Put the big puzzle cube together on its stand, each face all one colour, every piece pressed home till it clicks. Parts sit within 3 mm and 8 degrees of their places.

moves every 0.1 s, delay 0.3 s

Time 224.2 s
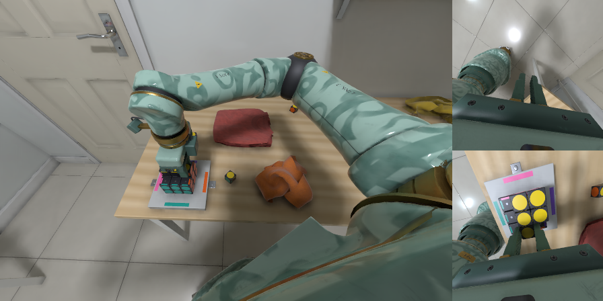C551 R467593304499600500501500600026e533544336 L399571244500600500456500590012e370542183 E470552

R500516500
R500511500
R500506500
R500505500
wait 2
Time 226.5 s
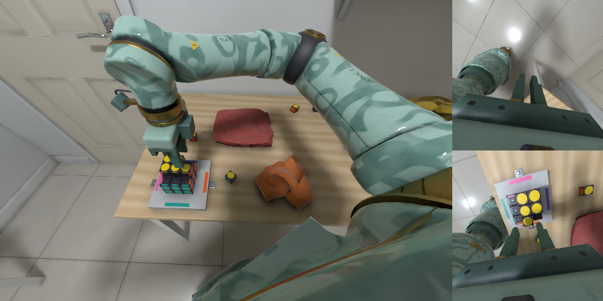C551 R467579304499600499501501600036e533534335 L399571243500600500456500590012e370541182 E470552

R495516546e509508502
R495519552500499500500
R494521554
R494522555501499500500
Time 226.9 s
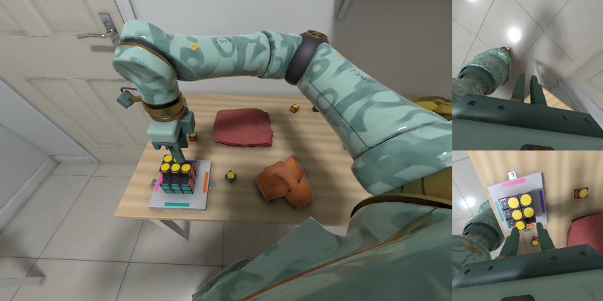C551 R466583314500600499501501600036e536536336 L399571243500600500456500590012e370541182 E470552

R494523554
R494523551501499500500
R496522539
R498518523
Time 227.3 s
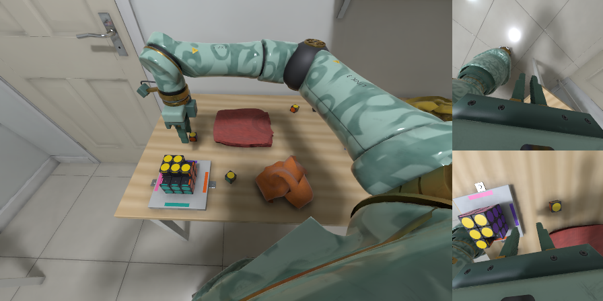C551 R463592338501600499500501600036e535539336 L399571243500600500456500590012e370542182 E470552

R499510510
hold
hold
R500500499
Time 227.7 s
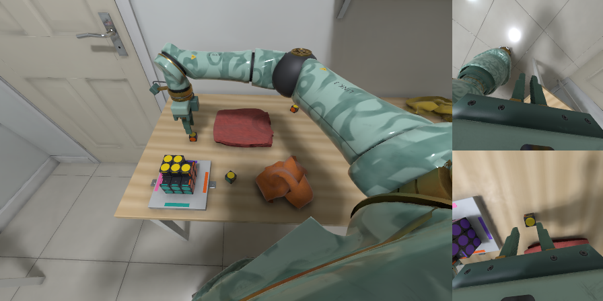C551 R461601353501600499499501600036e532542335 L399571243500600500456500590012e370542182 E470552

hold
hold
hold
R501509499
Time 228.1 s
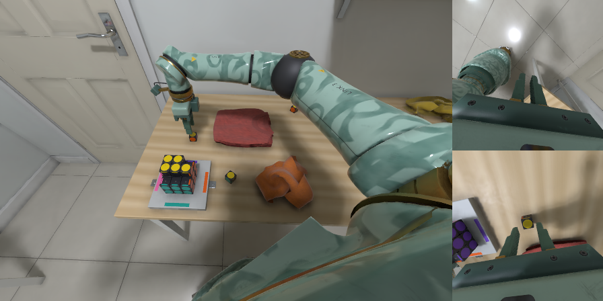C551 R461601353500600500499500600036e532543335 L399571243500600500456500590012e370542182 E470552

R502518499
R502520499
R501516500
R501510500
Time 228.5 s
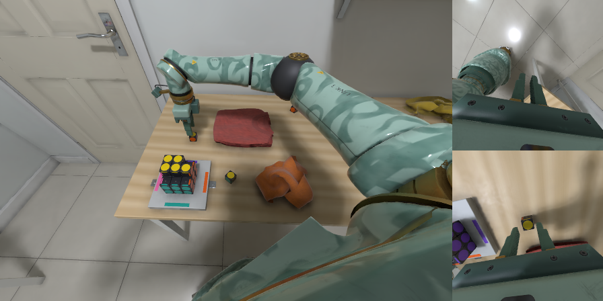C551 R461606353501600500499500600036e532545335 L399571243500600500456500590012e370542182 E470552

R500504500
R500501499
hold
hold
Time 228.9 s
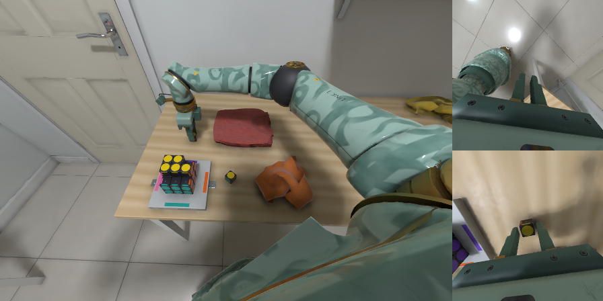C551 R462611353500600500499500600036e532548335 L399571243500600500456500590012e370542182 E470552

hold
R501500500500500500464
hold
hold
hold
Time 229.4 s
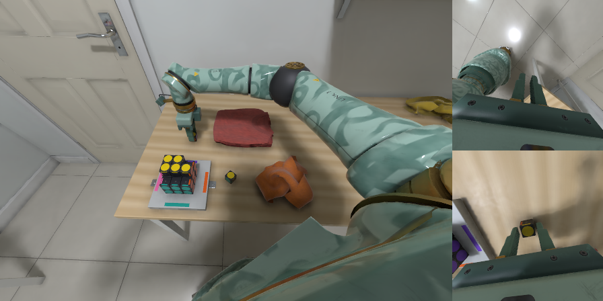C551 R461611353500600500499500600034e532548335 L399571243500600500456500590012e370542182 E470552

R500491498
R501476496
R502464488501489500500
R504461476500470500500e510478503
